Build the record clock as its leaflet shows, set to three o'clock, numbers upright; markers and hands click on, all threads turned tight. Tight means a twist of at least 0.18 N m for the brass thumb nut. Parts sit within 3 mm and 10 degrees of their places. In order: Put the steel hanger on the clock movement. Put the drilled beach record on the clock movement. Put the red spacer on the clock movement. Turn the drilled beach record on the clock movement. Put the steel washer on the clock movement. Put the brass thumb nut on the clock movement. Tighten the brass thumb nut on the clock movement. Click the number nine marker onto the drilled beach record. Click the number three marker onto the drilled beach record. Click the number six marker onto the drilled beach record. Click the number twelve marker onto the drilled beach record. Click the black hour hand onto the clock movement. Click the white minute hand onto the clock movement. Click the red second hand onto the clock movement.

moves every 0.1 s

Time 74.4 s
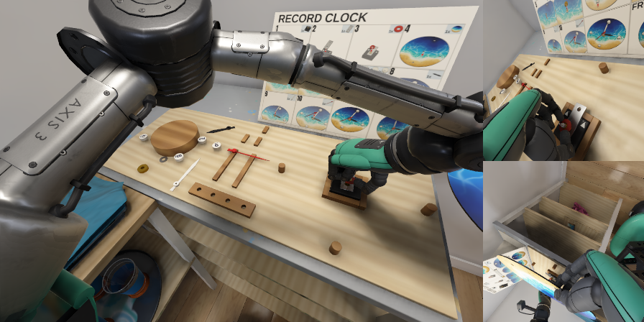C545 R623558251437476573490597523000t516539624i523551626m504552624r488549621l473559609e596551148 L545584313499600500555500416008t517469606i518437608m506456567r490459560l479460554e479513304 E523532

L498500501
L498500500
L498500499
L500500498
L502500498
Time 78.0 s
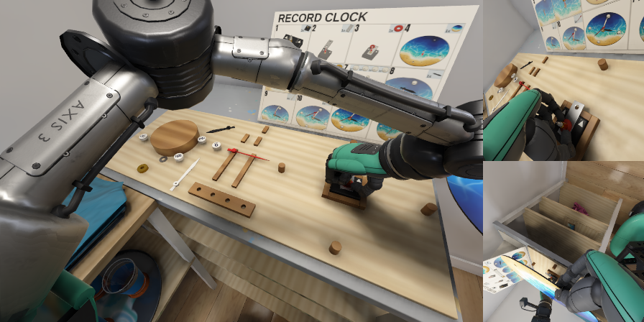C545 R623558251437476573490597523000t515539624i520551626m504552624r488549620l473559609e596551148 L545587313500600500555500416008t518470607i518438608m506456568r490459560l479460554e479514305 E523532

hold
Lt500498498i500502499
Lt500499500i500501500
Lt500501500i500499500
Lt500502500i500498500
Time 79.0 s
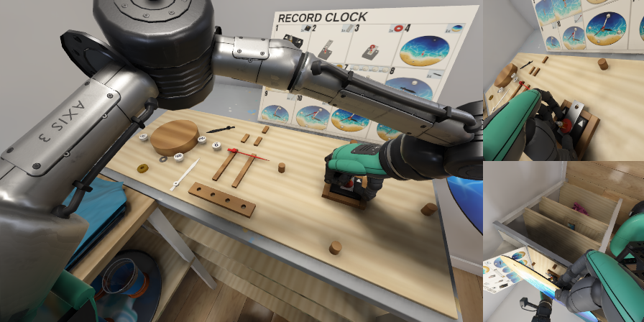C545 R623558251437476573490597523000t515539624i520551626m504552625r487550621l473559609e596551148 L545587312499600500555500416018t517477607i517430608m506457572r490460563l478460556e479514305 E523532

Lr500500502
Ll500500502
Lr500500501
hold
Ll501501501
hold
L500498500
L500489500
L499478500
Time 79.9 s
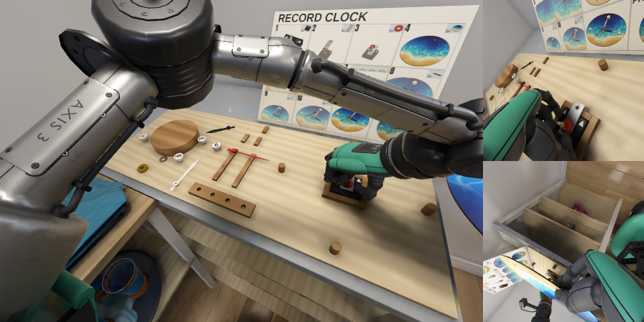C545 R623558251437476573490597523000t515539624i520551626m504552625r487550621l473559609e596551148 L545586312499600500555500416019t517477607i517429608m506456574r490460566l479461559e479513304 E523532

Rm500496498 L497470501500501499500
L492467502500505500500e486480499
L477472507500514500500
L461480511500524500500
L451488514500530500500
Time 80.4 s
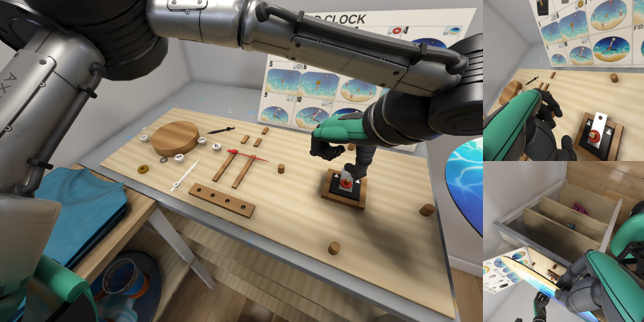C545 R623559252437476573490597523000t515539624i520551626m504551624r487550621l473559609e596551148 L535571316500600500536500407019t517477607i517429608m506456574r490460566l479461559e463504308 E523532

R497498501 L448491515500532500500e419495506
R493499504 L448492515500532500500e414502498
R487500508 L448492514500532500500e411512489
R480501512 L448492514500532500500e411521479
R474502516500501501500 L447493514500532501500e416531470
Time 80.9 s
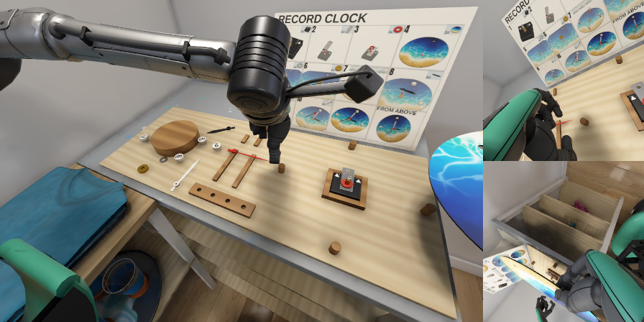C545 R617559255437476573490597523000t515539624i520551626m504551624r487550621l473559609e595551147 L507567323500600500476500403019t517477607i517429608m506456574r490460566l479461559e416508305 E523532

R468501520499501501500 L447492515500531501500e424538462
R464502522 L447493515500531500500e436539455
R462503524499501500500 L448493515500531500500
R461503525499501500500e504495502 L452493514500530500500
R461504525e507497506 L461495511501524500500
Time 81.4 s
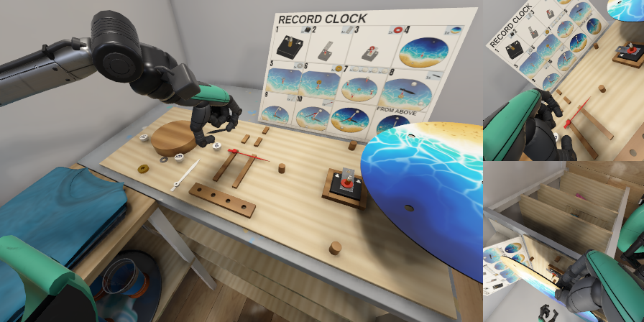C545 R598561268438478575491597521000t515539624i520551626m504551624r487550621l473559609e596549147 L480563331500600499426500432019t517477607i517429608m506456574r490460566l479461559e384528283 E523532

R461503525499501501500e510495509 L473496508501517500500
R461503525e513491510 L486498504500509501500
R461503524499501500500e516489515 L496499502500503501500
R463503523e518488518
R466504521499500501500e519488520 L500500500
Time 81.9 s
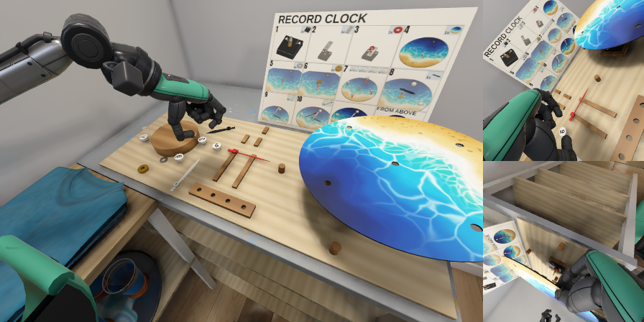C545 R577563281439479576491598520000t515539624i520551626m504551624r487550621l473559609e603545154 L472562333500600500416500445019t517477607i517429608m506456574r490460566l479461559e381531278 E523532

R474508516498500500500e516491520
R482512512497500500500
R491514507496500499500
R497513503497500499500
R499507500
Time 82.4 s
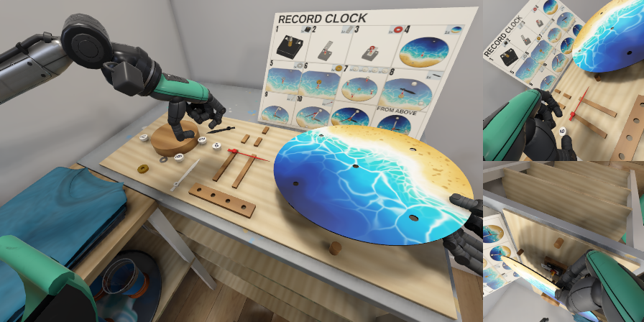C545 R569568287438484577492599514000t515539624i520551626m504551624r487550621l473559609e610540162 L472562333500600500416500445019t517477607i517429608m506456574r490460566l479461559e381531278 E523532

hold
hold
Rt503533482
R500500500499501500500
R499503500497503501500
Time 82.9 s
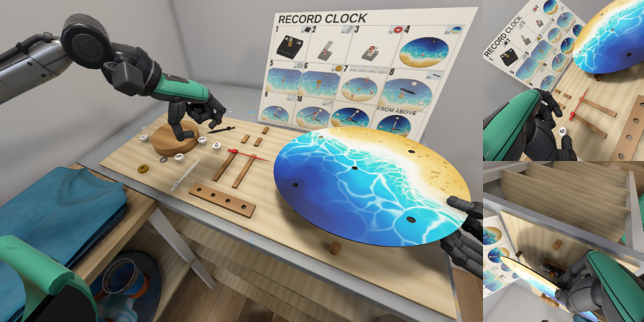C545 R568570287439485578493599513000t514539624i520551626m504551624r487550621l473559609e610540162 L472562333500600500416500445019t517477607i517429608m506456574r490460566l479461559e381532278 E523532

R497506500495504501500
R497507500496503500500
R498507500497502500500
R499506500498501500500
R499506500498500499500
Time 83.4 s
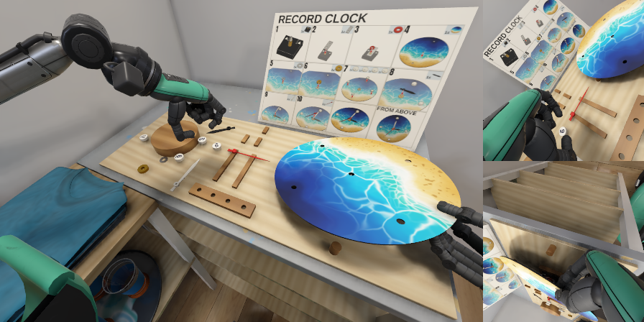C545 R568574287443492582493600506000t514539624i520551626m504552624r487550621l473559609e611539164 L472562333500600500416500445019t517477607i517429608m506456574r490460566l479461559e381531278 E523532

R500505500497500498500
R500505499497500497500
R499505499497500496500
R499504500497500496500
R500502500498500498500
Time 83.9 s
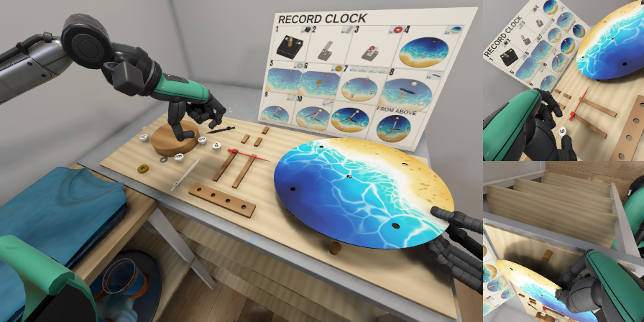C545 R568577287443500582500600500000t514540624i520551626m504551624r487550621l473559609e612538166 L472562333500600500416500445019t517477607i517429608m506456574r490460566l479461559e381532278 E523532

hold
hold
hold
R499499499495500498500t503527488i500484493m501498500
R499498499491500495500t502522491i500487494m500499500r500499500
R499497500489500493500t502518493i501489496m501500500
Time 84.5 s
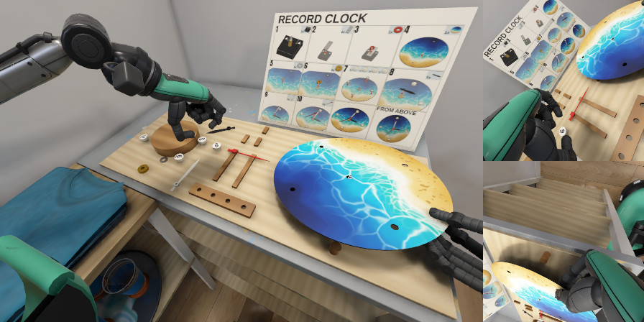C545 R568578286443506582503600494000t514540624i519551626m504552625r487551621l473559609e613537168 L472562333500600500416500445019t517477607i517429608m506456574r490460566l479461559e381532278 E523532

R499497500488499493500t502516494i501491496
R498497500487499493500t501514495i500492497
R498498500487500493500t500513495i499494497m499500500
R499498500488500493500t500512496i499494498r501497499l500501500
R498497500488500494500t500511496
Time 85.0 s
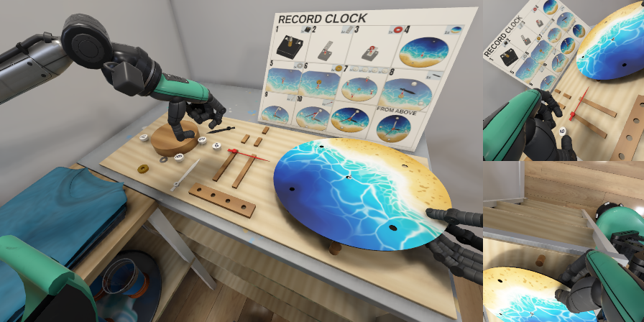C545 R567578286445535576518593469000t514539624i521552626m504553625r487552622l473560609e618535178 L472562333500600500416500445019t517477607i517429608m506456574r490460566l479461559e381531278 E523532

R498497500489500494500r501496498
R499498500490499494500t501510497r501495498
R499499500494499497500i500494498
hold
hold
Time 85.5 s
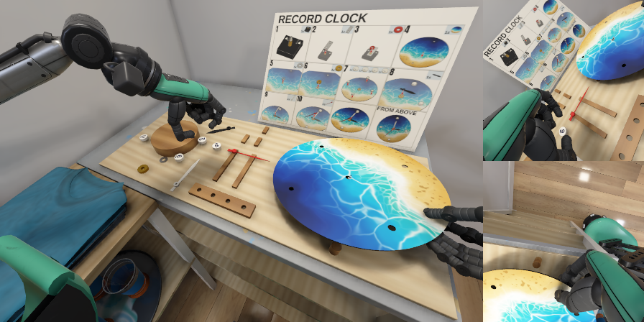C545 R567578286448549570525587457000t515539625i522552626m504553625r487553623l472560609e620532187 L472562333500600500416500445019t517477607i517429608m506456574r490460566l479461559e381531278 E523532

Ri499494498
R500500499t501510497
R501501498
R502502497
R501502498
hold
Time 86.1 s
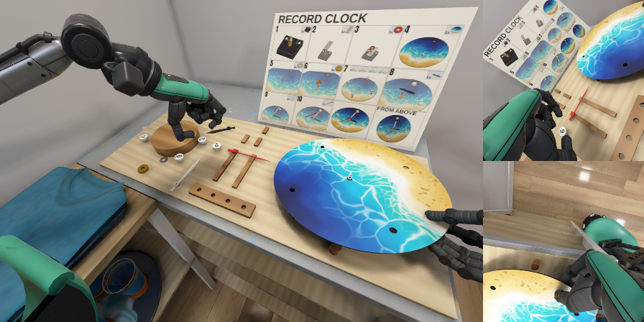C545 R568578285448549570525587457000t514538625i521552626m504553625r487553623l472560609e620533186 L472562333500600500416500445019t517477607i517429608m506456574r490460566l479461559e381532278 E523532

R500500500499500499500
hold
hold
R500501500
R501502501
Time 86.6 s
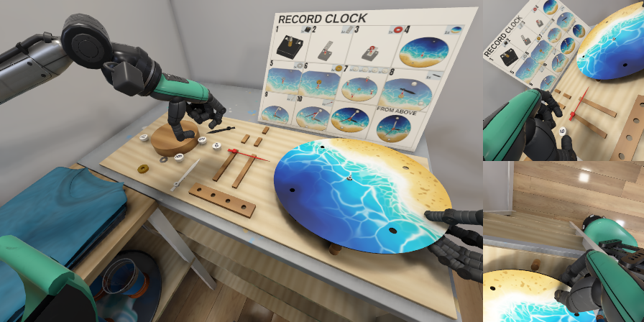C545 R568578285448550570525587457000t514538625i521553626m504553625r487553623l472560609e620532186 L472562333500600500416500445019t517477607i517429608m506456574r490460566l479461559e381531278 E523532

R502502501500500499500m501498499r501494497
R502502501
R500502501
R499501501
R498501499
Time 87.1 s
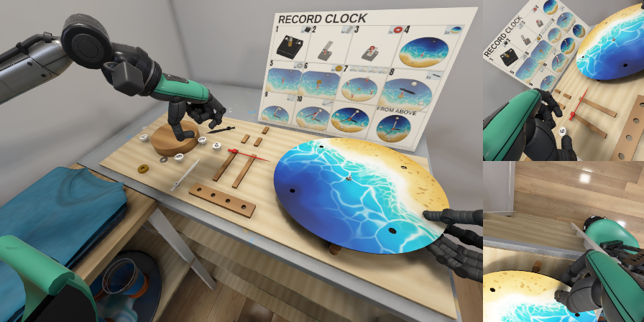C545 R568580286448550570526587457000t514538625i521553626m505553625r487552622l472560609e620533187 L472562333500600500416500445019t517477607i517429608m506456574r490460566l479461559e381532278 E523532

R497501497
R499501497
R501501498
R502501500
R503501502500500499500
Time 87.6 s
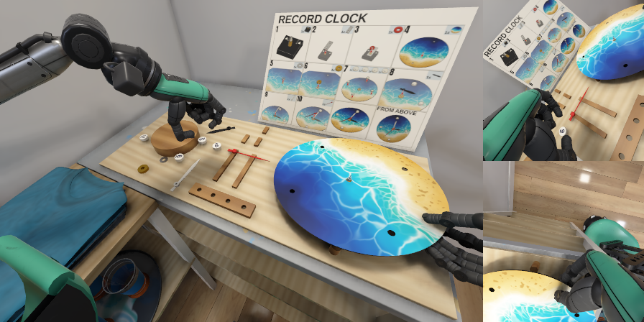C545 R568580285449550570526587457000t514538625i521553626m505553625r487552622l472560609e620533186 L472562333500600500416500445019t517477607i517429608m506456574r490460566l479461559e381531278 E523532

R501501502t502511497m499500500
R499501501
R497501499
R497501498
R499502499
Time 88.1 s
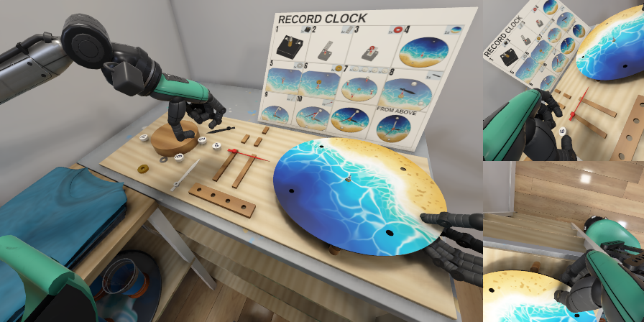C545 R568581285449550570527587458000t515538625i521553626m504553625r487552622l472560609e620533186 L472562333500600500416500445019t517477607i517429608m506456574r490460566l479461559e381531278 E523532

R501503500500500499500
R501503500
R501503500
R500502499m501499499
hold
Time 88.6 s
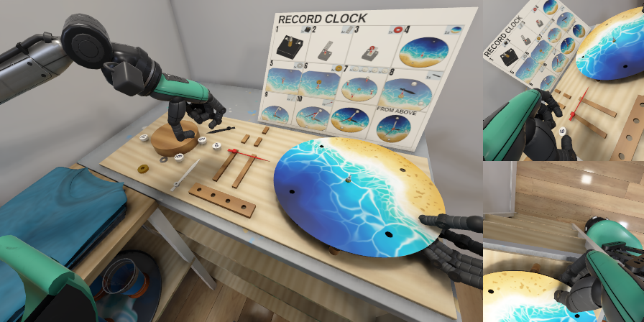C545 R568583285449550571527587458001t515537625i521553626m504553625r487552622l472560609e620533186 L472562333500600500416500445019t517477607i517429608m506456574r490460566l479461559e381531278 E523532

hold
R500500500t503511496
R500500500499500499500
R500502500497500498500
R500503500496500496500
R500503501495500495500
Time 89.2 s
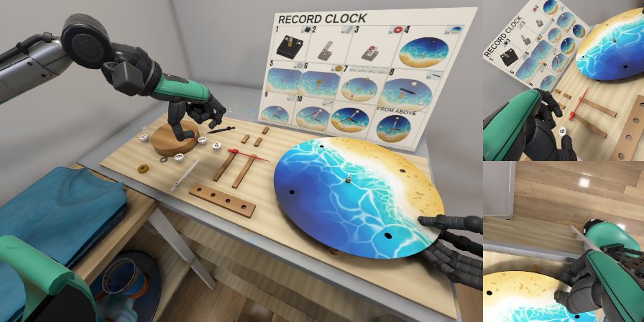C545 R568584285451553569530585456001t515537625i521554627m505553625r487552622l472560609e620533188 L472562333500600500416500445019t517477607i517429608m506456574r490460566l479461559e381532278 E523532

R499503501495500495500
R499504500495500496500
R499503500495500496500e502494512
R500502500m499500500
hold
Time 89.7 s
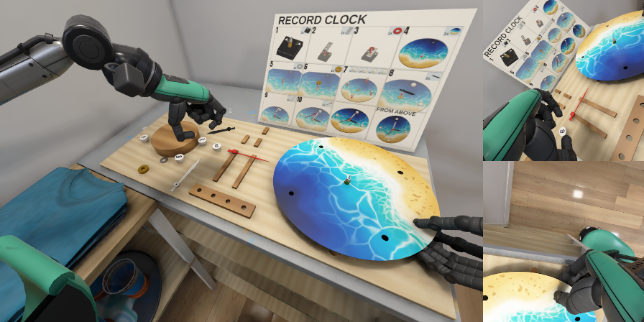C545 R568586285455561565535579450003t515536625i522556627m504553625r487552623l472560609e621531194 L472563333500600500416500445019t517477607i517429608m506456574r490460566l479461559e381532278 E523532

hold
hold
Rt502509498i499493498r501496498
Rt501503499i500498499r500499499
Rt500499500i500500499m500501500r500501500
Rt500499500i500501500m500502500r500501500l500502500
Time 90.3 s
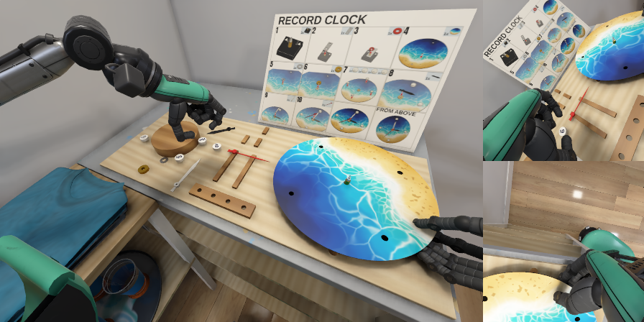C545 R568586285455561565535579450004t515535625i522556627m504553625r487554623l472560609e621531194 L472563333500600500416500445019t517477607i517429608m506456574r490460566l479461559e381532278 E523532

Rt500498500i500503500m500503500r500502500l500503500
Rt500498500i500503500m500503500r500502500l500503500
Rt500495500i500506500m500507501r500508500l500506500
Rt500495499i499506499m500509501r501507499l500504500
Rt500498499i499503499m500510501l500502500
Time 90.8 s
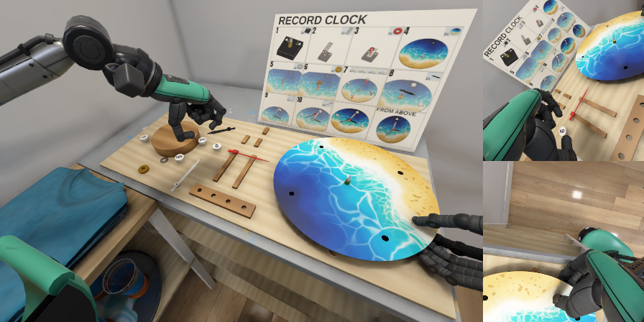C545 R568586285455562565536579450012t515531625i522561627m504555624r487560623l472566609e621531195 L472563333500600500416500445019t517477607i517429608m506456574r490460566l479461559e381532278 E523532

Rt500502500i500500499m500511502l500498500
Rm500512503l500497500
Ri500499500m500512504r500501500
R502502498m500513504
R506502494m500514505
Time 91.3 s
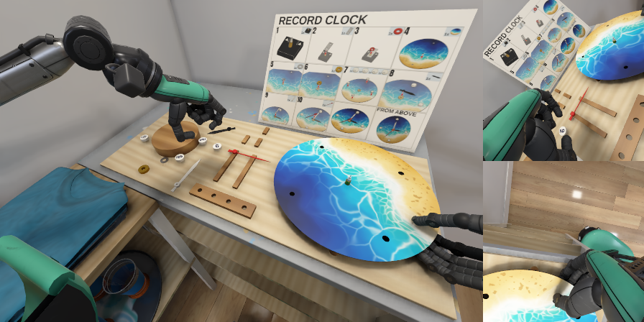C545 R568586285455562565535579450012t515532625i521562626m504557623r488562622l472564609e621531195 L472563333500600500416500445019t517477607i517429608m506456574r490460566l479461559e382532278 E523532

R510502489m500515505
R512503487m500515505
R512503486m500516504r500499500
R512503486
R513502486m500517504
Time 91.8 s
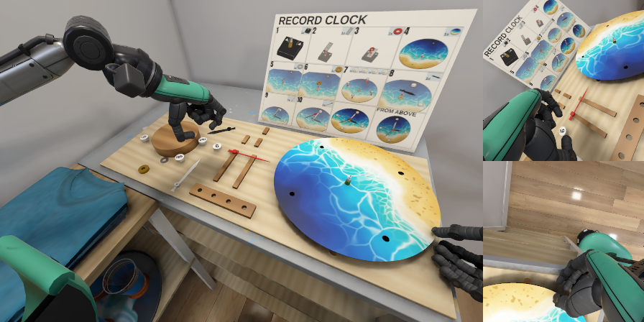C545 R573586279455562565535579449014t515532625i521562626m505561625r488562622l472564609e620533185 L472563333500600500416500445019t517477607i517429608m506456574r490460566l479461559e382532278 E523532

R516498482502499501500m500514504
R520492477503498502500m499511503
R524483472505497503500m499497500e479514451
R528478469506496504500m500489498e473518449
R529476468506496504500m500489497e470519454
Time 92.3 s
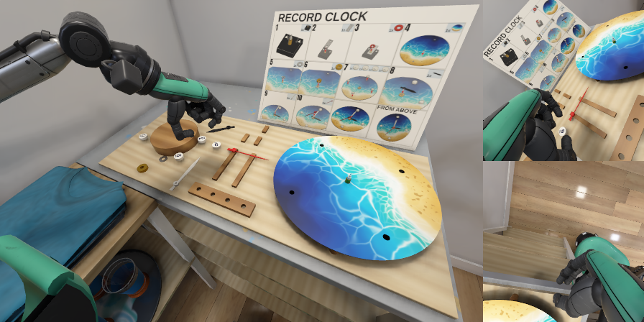C545 R582580268450556566534583455019t515532625i521562626m504571628r488562622l472564609e610539162 L472562333500600500416500445019t517477607i517429608m506456574r490460566l479461559e381532278 E523532

R529475468506496505500m500493498e470518461
R529476468506496505500e473517471
R528478469506496505500e476516477
R523482475505496504500
R516486483504497503500
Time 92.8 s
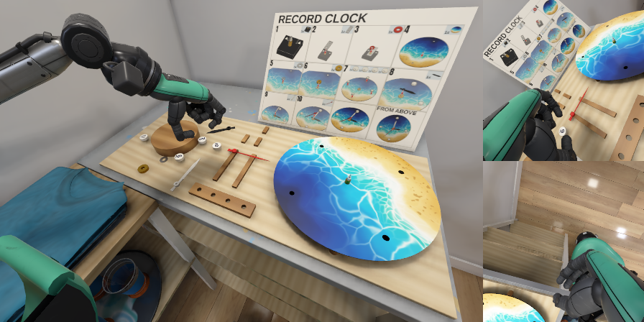C545 R597567251441543568529590467014t515532625i521562626m504562626r488561622l472564609e596548147 L472562333500600500416500445019t517477607i517429608m506456574r490460566l479461559e381532278 E523532

R509493491
hold
hold
hold
L508502493500491500500t500505500i499495499
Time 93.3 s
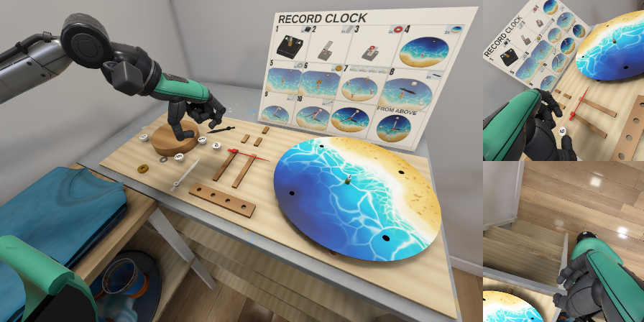C545 R600564248439541568528591470014t515532625i521562626m504562626r488561622l472564609e595548146 L472562333500600500416500445019t517477607i517429608m506456574r490460566l479461559e381531278 E523532

L518504484500481500500t499511504i498489504
L528506476499473501500t498514512i498485513
L535508471499466501500t499514515i499487516
L538508469500463500500t502513512i500488511
L537508469500463499500t501508506e553456544
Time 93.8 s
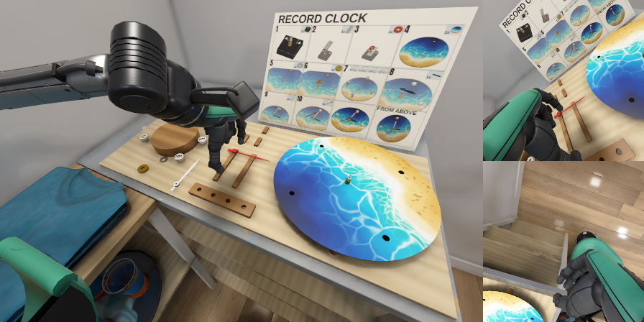C545 R600564248439541568528591470014t515532625i521562626m504562626r488561622l472564609e595548146 L489566319499600499462499408051t517498623i515407625m506456574r490460566l479461559e391521291 E523532

L536510469500463499500t501503502e569457545
L536513469500462500500t499501501
L532517473500468500500
L523519481500478500500t499501500
L514519488499485500500
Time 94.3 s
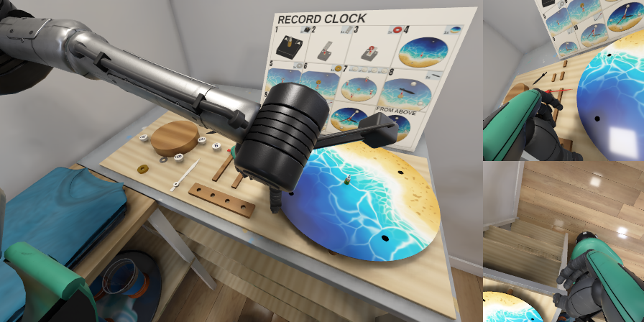C545 R600565248439541568527591470014t515532625i521562626m504562626r488561622l472564609e595548146 L505575305499600500517500401054t516500625i515406625m506456574r490460566l479461559e430506309 E523532

L508518492499490499500
L504514495500495500500
L502507498500498500500
hold
hold
hold
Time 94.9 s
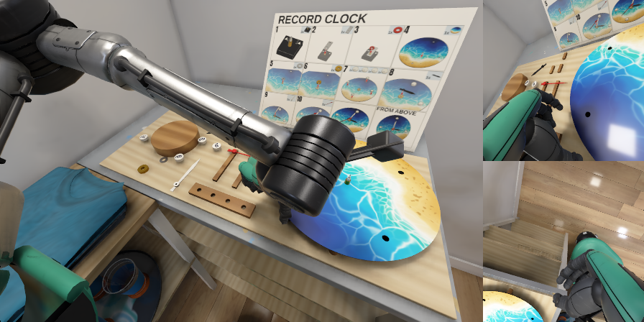C545 R600565248439541568528591470014t515532625i521562626m504562626r488561622l472564609e595548146 L507579304500600500524500403054t515500625i515406625m506456574r490460566l479461559e438508311 E523532

L501505500e502498500
L503511501
L504512501
L504509501
L505504502500501500500
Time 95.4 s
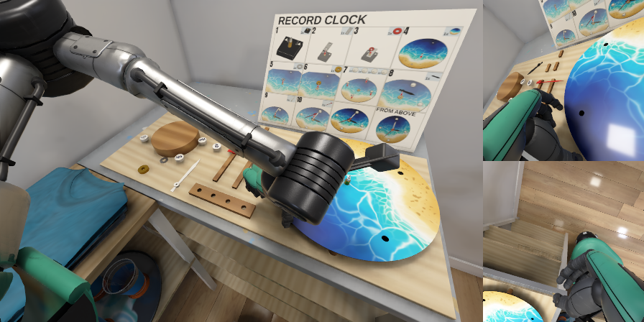C545 R600565248439541568528591470014t515532625i521562626m504562626r488561622l472564609e595548146 L508584304500600500524500403054t515500625i515406625m506456574r490460566l479461559e441510312 E523532

L505501504500503500500
L501499513500509500500
L498499523500517499500
L498499529500522499500
L500499532501525500500e465503493
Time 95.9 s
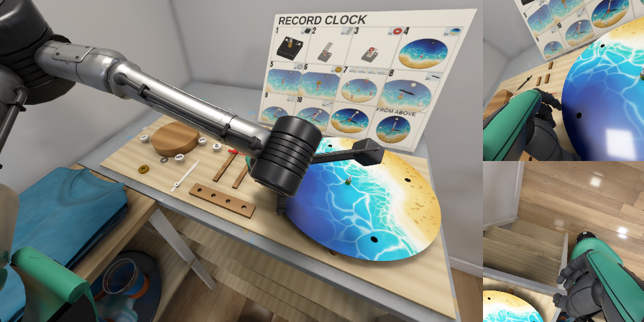C545 R600565248439541568528591470014t515532625i521562626m504562626r488561622l472564609e595548146 L509585312500600499505499400055t514501624i515406625m506456574r490460566l479461559e431511311 E523532

L504499533501526500500
L507499532501526499500
L510499532500526499500
L513500531500526499500t502499500
L516500529501525499500e496503499
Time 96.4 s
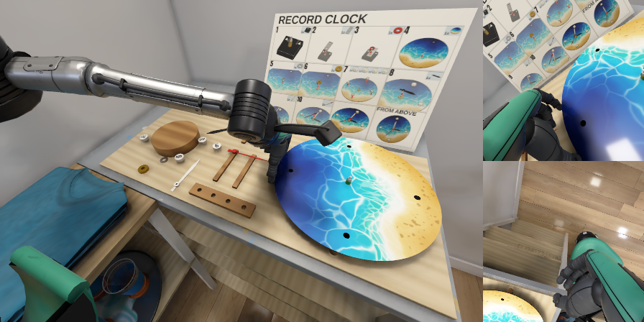C545 R600565248439541568528591470014t515532625i521562626m504562626r488561622l472564609e595548146 L513584331500600499453499412055t514502624i515406625m506456574r490460566l479461559e419515309 E523532

L518499526501525500500t502498500
L518499522500523500500
L516499517500518499500
L509499509501510499500
hold
